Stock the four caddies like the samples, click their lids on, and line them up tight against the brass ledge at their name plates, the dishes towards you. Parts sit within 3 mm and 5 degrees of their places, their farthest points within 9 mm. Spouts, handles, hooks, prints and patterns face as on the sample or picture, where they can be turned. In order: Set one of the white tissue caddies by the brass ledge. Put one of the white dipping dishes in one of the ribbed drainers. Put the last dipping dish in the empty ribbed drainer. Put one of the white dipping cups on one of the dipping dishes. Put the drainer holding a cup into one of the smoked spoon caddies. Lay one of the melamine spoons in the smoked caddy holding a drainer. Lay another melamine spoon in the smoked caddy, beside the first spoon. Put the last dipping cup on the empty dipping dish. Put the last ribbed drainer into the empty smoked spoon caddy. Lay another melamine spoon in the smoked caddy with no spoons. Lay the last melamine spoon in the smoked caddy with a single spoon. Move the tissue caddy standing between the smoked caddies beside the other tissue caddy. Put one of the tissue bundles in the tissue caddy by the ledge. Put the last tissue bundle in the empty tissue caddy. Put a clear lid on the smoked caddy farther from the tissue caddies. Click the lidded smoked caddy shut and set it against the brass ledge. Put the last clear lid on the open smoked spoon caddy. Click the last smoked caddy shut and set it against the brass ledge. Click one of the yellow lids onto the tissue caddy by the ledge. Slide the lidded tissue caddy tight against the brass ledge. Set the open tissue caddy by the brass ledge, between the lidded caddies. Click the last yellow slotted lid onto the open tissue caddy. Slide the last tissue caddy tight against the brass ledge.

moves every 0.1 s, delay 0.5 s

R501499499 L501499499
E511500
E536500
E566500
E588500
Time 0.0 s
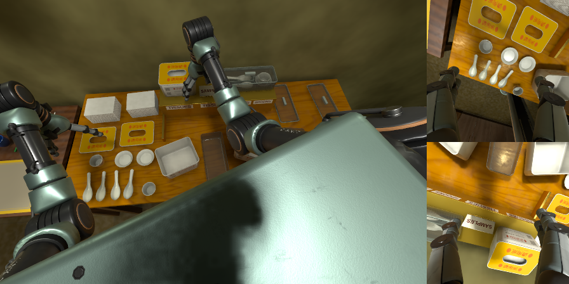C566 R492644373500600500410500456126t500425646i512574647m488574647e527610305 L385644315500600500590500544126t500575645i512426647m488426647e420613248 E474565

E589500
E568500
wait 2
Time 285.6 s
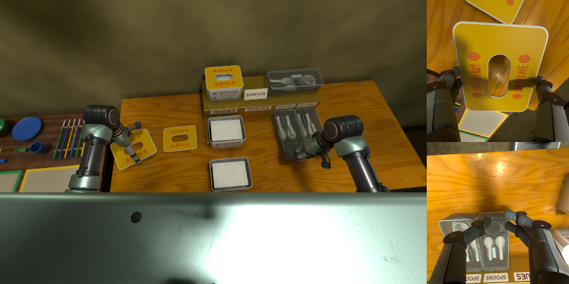C566 R593671312499600500401499490023t500480646i512519647m488519647e605615233 L419677324500600499550500413126t500574646i512430647m488430647e418622245 E500565

B497437436
B496440440
B497447447
B498456456
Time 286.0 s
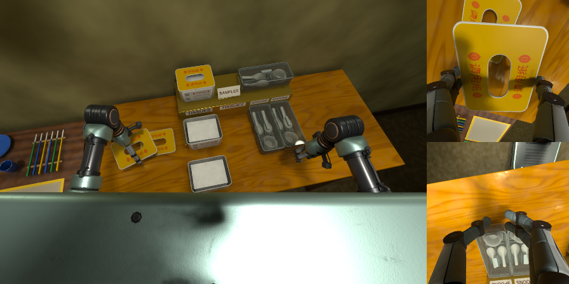C566 R594672312499600500401499490023t500480646i512519647m488519647e606615232 L420677324500600499550500413126t500574646i512430647m488430647e418623245 E500565

B499470468
B499481480
hold
hold
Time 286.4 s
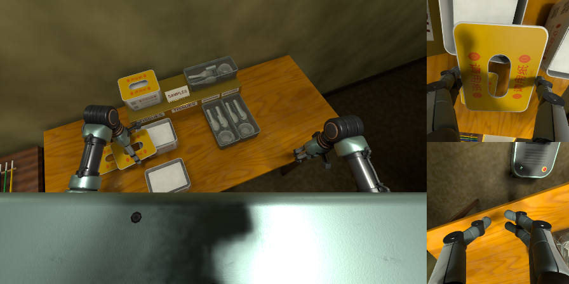C566 R593672311499600500401499490023t500480646i512519647m488519647e604615232 L418676324499600499550500413126t500574646i512430647m488430647e416622244 E500565

hold
R500499499500500499500
hold
hold
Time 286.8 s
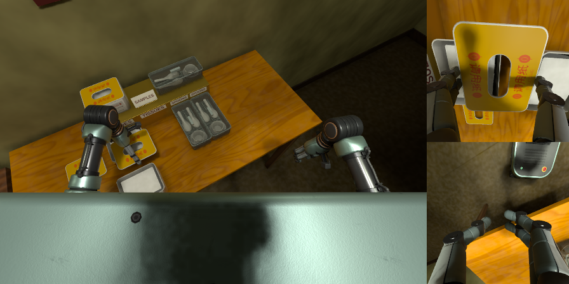C566 R591672312498600500401498490023t500480646i512519647m488519647e601615233 L417676324499600499550500413126t500574646i512430647m488430647e413622245 E500565

hold
hold
R498499499
hold
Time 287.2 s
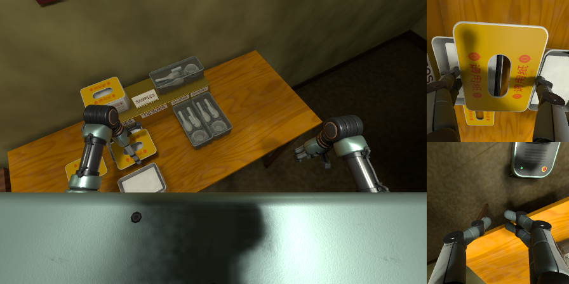C566 R594671312499600500401499490023t500480646i512519647m488519647e606615233 L419677324500600499550499413126t500574646i512430647m488430647e418622245 E500565

L499499499
L499498498498500501500
R501499499 L498498497497500502500
hold
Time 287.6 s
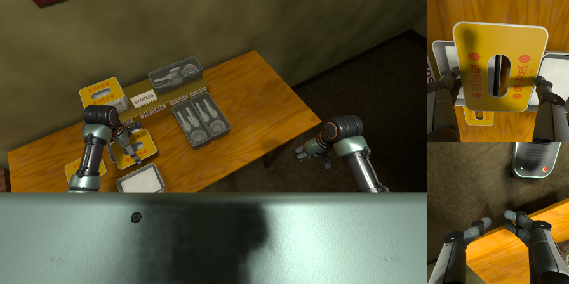C566 R593672312499600500401499490023t500480646i512519647m488519647e603615233 L418676324499600499550500413126t500574646i512430647m488430647e416622245 E500565

hold
hold
hold
Lt500491503i500509503
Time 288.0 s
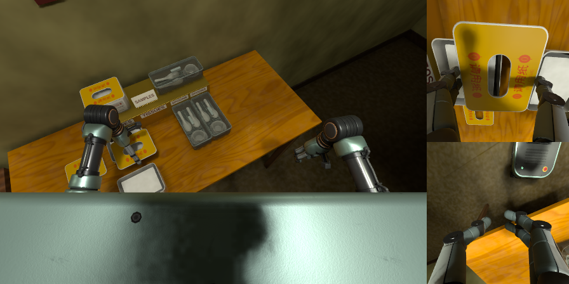C566 R593672312499600500401499490023t500480646i512519647m488519647e604615233 L418676324499600498550499413126t500574646i512430647m488430647e417622246 E500565

hold
hold
hold
L494501504
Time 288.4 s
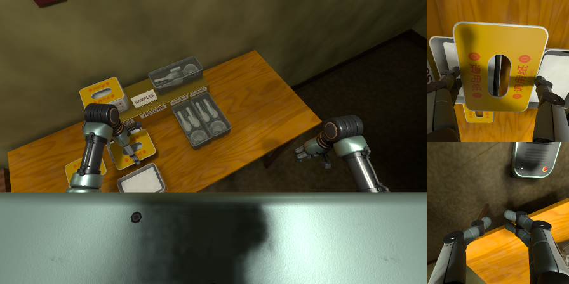C566 R593672312499600500401499490023t500480646i512519647m488519647e604615233 L418676324498600497550498413126t500574646i512430647m488430647e417623246 E500565

L487503510501500499500
L480505517
L476507520501501499500
L478507518501501499500
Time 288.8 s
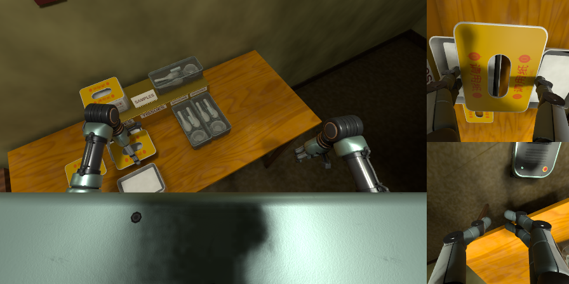C566 R593672312499600500401499490023t500480646i512519647m488519647e604615233 L418676324498600497550498413126t500574646i512430647m488430647e417623246 E500565

L484507513501500499500t500493502i500506501m500505501
L491506507t500498501i500502501m500502501
L497506502501500500500t500501500i500499500m500499500
Lt500502499i500498500m500498500
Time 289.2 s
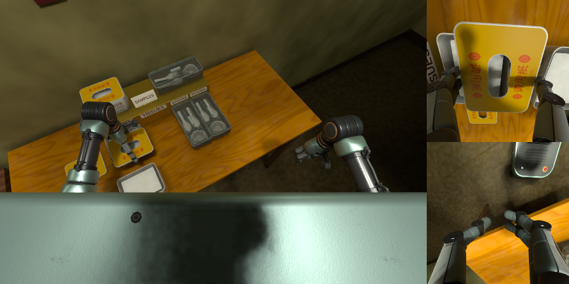C566 R593672312499600500401499490023t500480646i512519647m488519647e604615233 L413678328499600497550498413126t500574646i512430647m488430647e414621250 E500565

L500501499t500503498i500497499m500497499
Lm500497499
L500499499t500501500i500496499m500496499
Lt500501500
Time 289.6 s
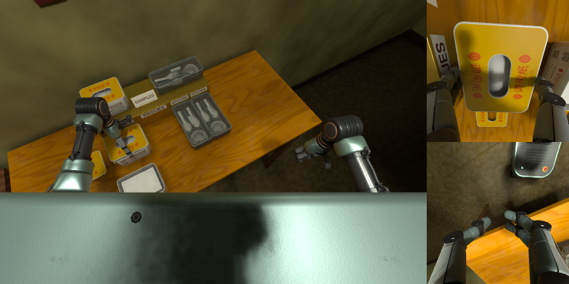C566 R593672312499600500401499490023t500480646i512519647m488519647e604615232 L406681334500600498549498413126t500575646i512430647m488430647e412619256 E500565

Li500497499m500498499
Lm500499499
hold
hold
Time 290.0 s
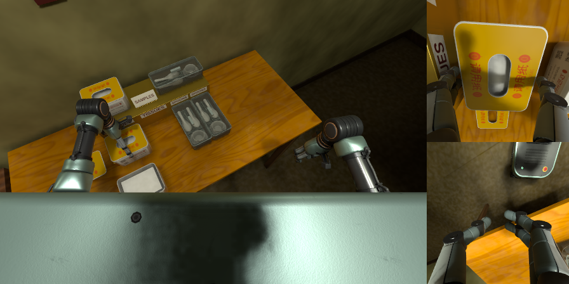C566 R593672312499600500401499490023t500480646i512519647m488519647e604615233 L406683335500600499549499413126t500577644i512427646m488427646e412619256 E500565

hold
L500497498
L500494498
L500492498
L500492498
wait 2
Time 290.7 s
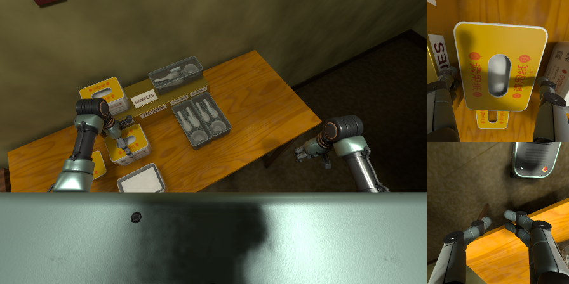C566 R593672312499600500401499490023t500480646i512519647m488519647e604615233 L406682334500600499549499413126t500578644i512423645m488423645e412619256 E500565

Lt500493501i500505501m500502501
Lt500485501i500513501m500510501
Li500511501m500510502
Lt500489500i500513500m500511501
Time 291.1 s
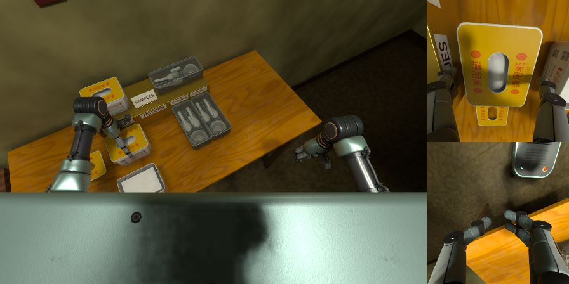C566 R593672312499600500401499490023t500480646i512519647m488519647e604615233 L406680334500600499549499413126t500578644i512423645m488423645e411619255 E500565

Lt500493500i500505500m500507500
Li500505500
Lt500503500m500505500
Lt500502500i500502500m500504500
Lt500500499
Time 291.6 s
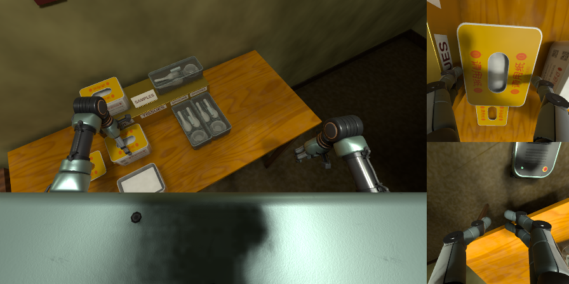C566 R593672312499600500401499490023t500480646i512519647m488519647e604615233 L406680334500600499549499413116t500566645i512434647m488431646e411619255 E500565

Lt500499500i500502500
Lt500496501i500505501m500504501
Lt500499500i500502500m500502500
Lt500495501i500504501m500505501
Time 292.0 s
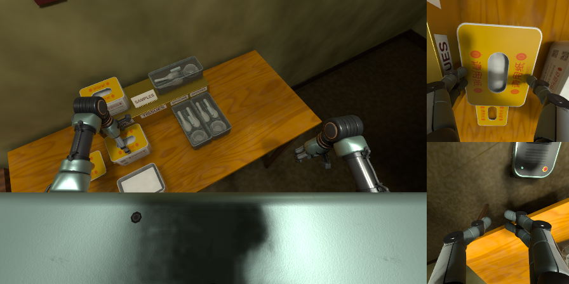C566 R593672312499600500401499490023t500480646i512519647m488519647e604615233 L406680334500600499549499413104t500562646i512441647m488439646e411619255 E500565

L500503499t500496500i500501500m500502500
L500508499t500498500i500502500m500502500
L500513498i500500499
L501519497t500498500i500501500m500501500
L501521497t500493501i500505501m500505501
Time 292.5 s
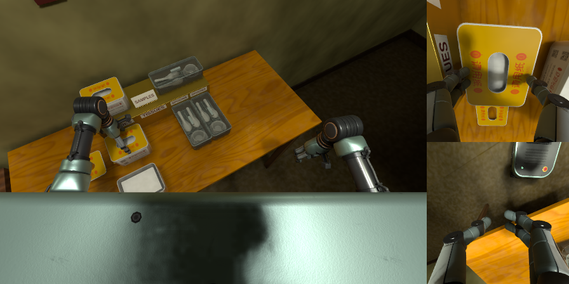C566 R593672312499600500401499490023t500480646i512519647m488519647e604615233 L406680334500600499549499413098t500559646i512444647m488444647e411619255 E500565

L501523497t500491501i500506501m500506501
L500524497t500493501i500505501m500505501
L500522497i500504501m500504501
L500511497t500495501i500502501m500502501
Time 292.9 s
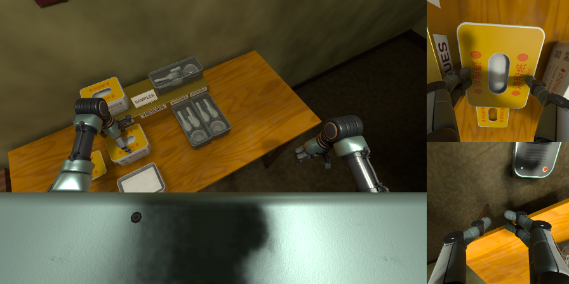C565 R593672312499600500401499490023t500480646i512519647m488519647e603615234 L405681335499600500549500413094t500557645i512446646m488446646e411619257 E500565

L500500498t500498501i500500501m500500501
L500497499t500501501i500499501m500499501
L500497499t500503500
Li500497500m500497500
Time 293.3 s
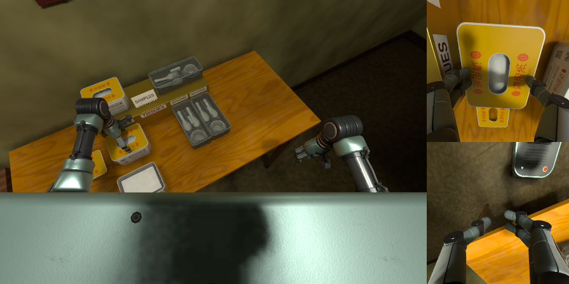C565 R593672313499600501401499490023t500480646i512519647m488519647e603616235 L405681337499600501549501413094t500557645i512446646m488446646e411619259 E500565

hold
L500498498i500499500m500499500
hold
L500500499
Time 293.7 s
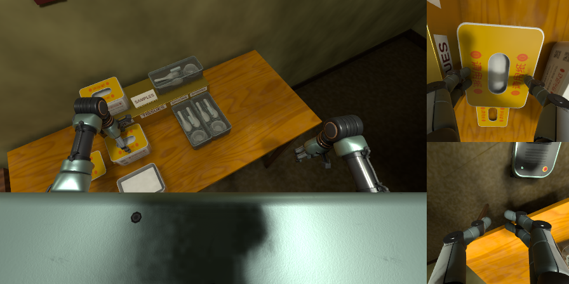C566 R593672312499600500401499490023t500480646i512519647m488519647e604615232 L406680334500600499549499413094t500556646i512445647m488445647e412619255 E500565

L501503498501501500500
L502506497502501501500
L499506500m500501500
L496504505
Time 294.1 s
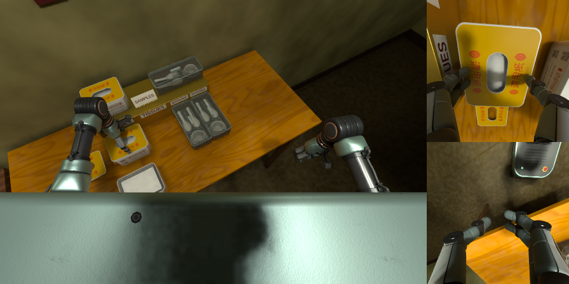C566 R593672312499600500401499490023t500480646i512519647m488519647e604615233 L406680334500600499549499413097t500557646i512443647m488443647e411619256 E500565

L494503510
L492503512
L492503511
L492503509
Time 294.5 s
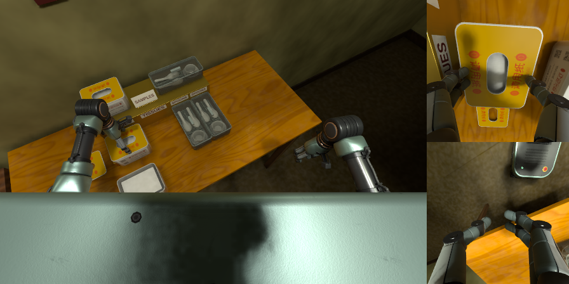C566 R593672312499600500401499490023t500480646i512519647m488519647e604615233 L406681334499600501548501413097t500557645i512443647m488443647e412619254 E500565

L495502505m500499500
hold
L500502497
L501502495t500498500
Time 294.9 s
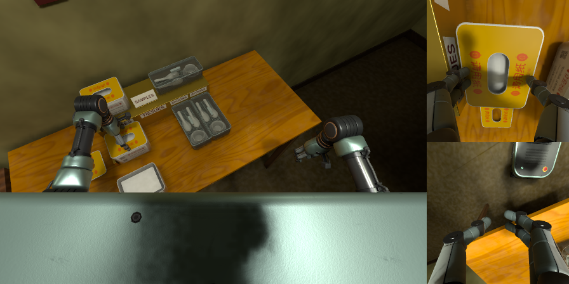C566 R593672312499600500401499490023t500480646i512519647m488519647e604615233 L404681339499600501548501413097t500559645i512444647m488444647e412618259 E500565

L501502495i500499500
hold
hold
Lt500500501i500501500
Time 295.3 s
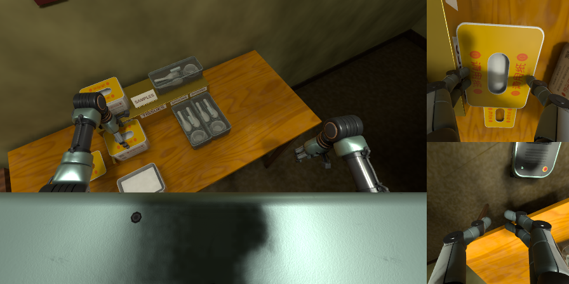C566 R593672312499600500401499490023t500480646i512519647m488519647e604615233 L403681341499600501548501412098t500559645i512444647m488444647e412617261 E500565

L500498499t500501501m500501500
L500494498
L500490498t500501500i500501500
L500492497
hold
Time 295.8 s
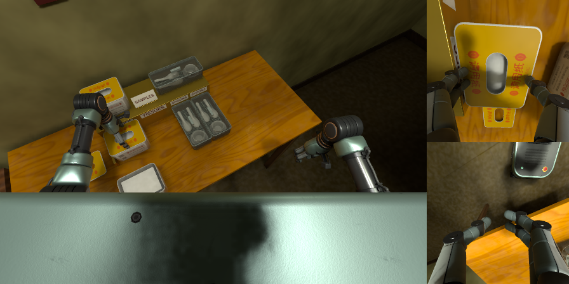C566 R593672312499600500401499490023t500480646i512519647m488519647e604615233 L403681340499600500548501412097t500556645i512442647m488443647e412618260 E500565

hold
hold
hold
hold
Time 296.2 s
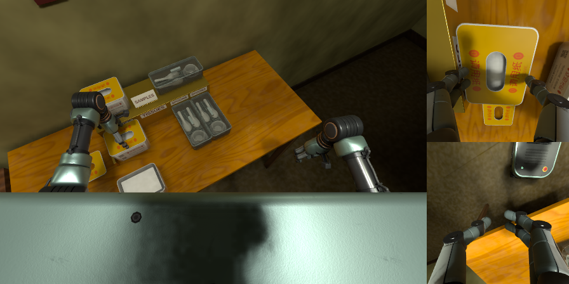C566 R593672312499600500401499490023t500480646i512519647m488519647e604615233 L403678339499600500549501413097t500557646i512443647m488443647e411617260 E500565

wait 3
L500493500
L501487498t500505500i500496500m500496500
L504487491t500513500i500487500m500487500
L509491480t500518499i500483499m500483499
L516496466t500519496i500481496m500481496
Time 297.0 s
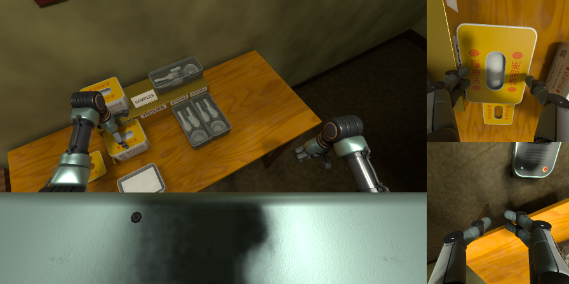C566 R593672312499600500401499490023t500480646i512519647m488519647e604615233 L403678339499600500549501413097t500557646i512443647m488443647e411617259 E500565

L522500455
L526502448t500507497
L527503446m500497499
L528504444499500499500
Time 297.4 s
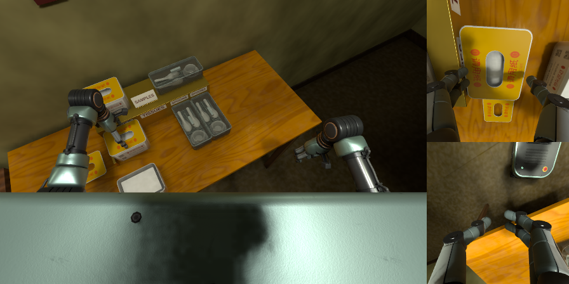C566 R593672312499600500401499490023t500480646i512519647m488519647e604615232 L404674338499600500549501413106t500562646i512439647m488439647e410617258 E500565

L528505445
L526505448
L523504453
L517504465
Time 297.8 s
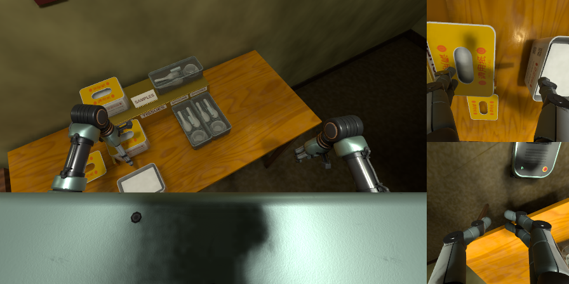C566 R593672312499600500401499490023t500480646i512519647m488519647e604615233 L413674321499600501549501413126t500580643i512421643m488421643e409619241 E500565

L511504477
L506503488
hold
hold
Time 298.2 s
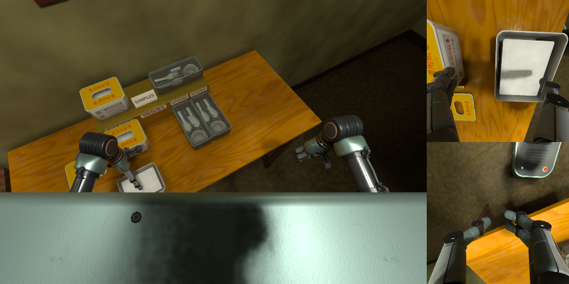C566 R593672312499600500401499490023t500480646i512519647m488519647e604615233 L424676298499600500549501413126t500582642i512420643m488420643e412619219 E500565

hold
hold
hold
hold
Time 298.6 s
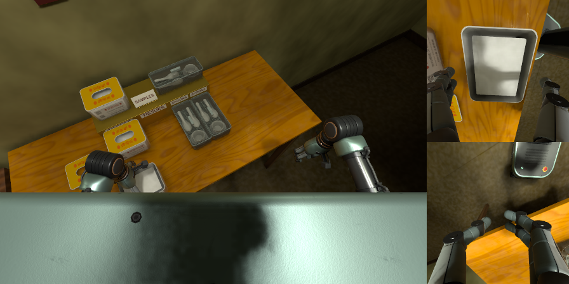C566 R593672312499600500401499490023t500480646i512519647m488519647e604615234 L430678287499600500549500413126t500582642i512420643m488420643e418617209 E500565

L499505499500499499500
L499512499
L499516499
L500516500t500491504i500503502m500505503
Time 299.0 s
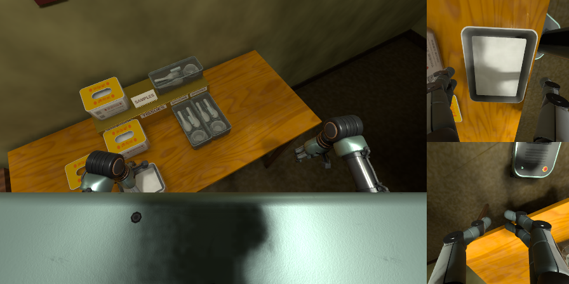C566 R593672312499600500401499490023t500480646i512519647m488519647e604615233 L430678287500600500549500413126t500582642i512420643m488420643e418617209 E500565

L500514500
L500511499i500504502m500506503
L500506498t500501500i500504503m500506502
Lt500505498i500504502m500502501
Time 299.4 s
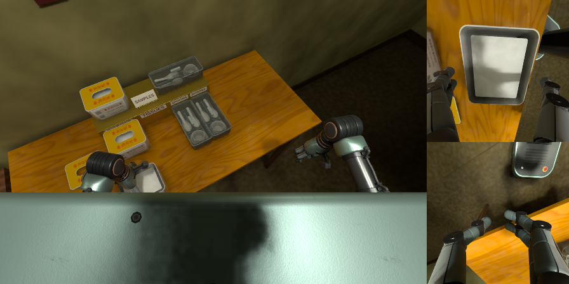C566 R593672312499600500401499490023t500480646i512519647m488519647e604615233 L430680287500600500549499413126t500582642i512420643m488420643e418617209 E500565

Lt500503499i500499500
Lt500497502i500503501m500504502
Lt500490504i500506502m500508503
Lt500487504i500510503m500511503
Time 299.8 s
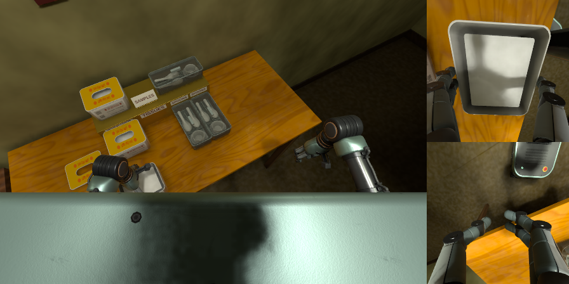C566 R593672312499600500401499490023t500480646i512519647m488519647e604615233 L430686287500600500549499413126t500574645i512423645m488423645e421618209 E500565

hold
Lt500487504i500511504m500513504
L499498500
L499490500
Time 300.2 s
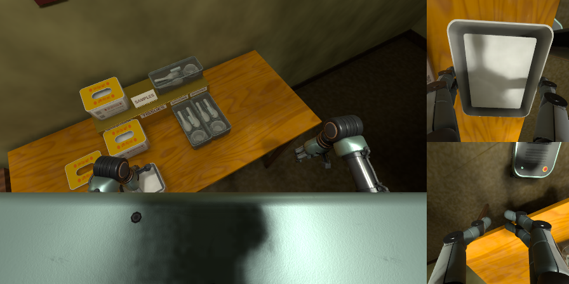C566 R593672312499600500401499490023t500480646i512519647m488519647e604615233 L430687287500600500549500413126t500578644i512424646m488425646e421618209 E500565

L500480501
L500468503
L498460506
L497456513
L497457520
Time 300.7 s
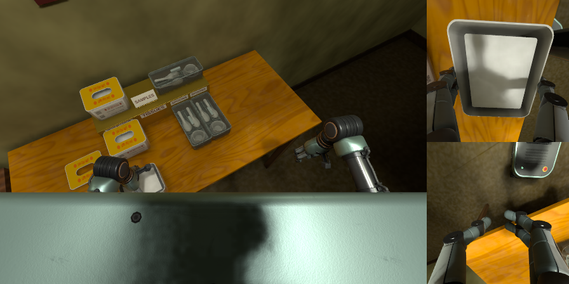C566 R593672312499600500401499490023t500480646i512519647m488519647e604615233 L430687287500600500549500413126t500575645i512427647m488427647e421618209 E500565

L495464531
L494474540
L494484546
L496491547
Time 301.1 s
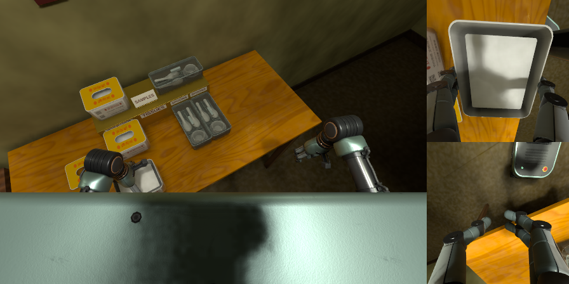C566 R593672312499600500401499490023t500480646i512519647m488519647e604615233 L429675289500600500549500413126t500576645i512427647m488427647e415617211 E500565

L500495547
L504495548t500486505i500508503
L510495547
L515495546
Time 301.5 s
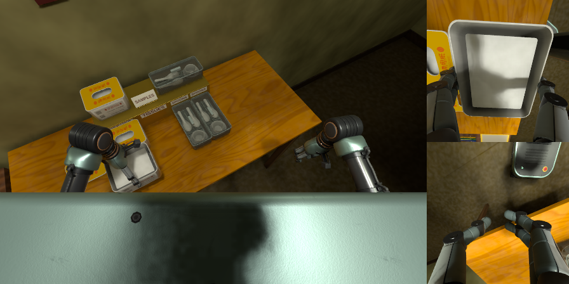C566 R593672312499600500401499490023t500480646i512519647m488519647e604615233 L427660302500600500549500413126t500576645i512427647m488428647e410619226 E500565

L519495544
L522496542
L524498541
L522502536
